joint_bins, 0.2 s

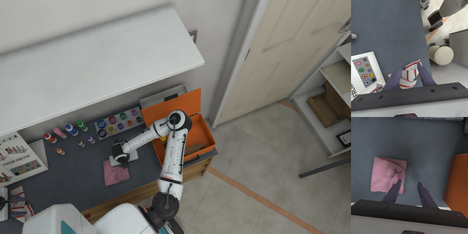R joints 103 53 -124 125 82 -66 95, 353 -223 50, 0 1 -100, -40 -92 -1, 56. L joints 111 46 -121 94 104 -74 -71, 493 271 132, 0 0 -100, -92 40 0, 53. Torso joints 355. Base. Camera -14 -242 1281, 31 -26 -91, -65 -76 -1

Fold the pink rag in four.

129 125 130 127 132 125 129 112 128 128 128 128 128 128 128 106 128 128 128 128
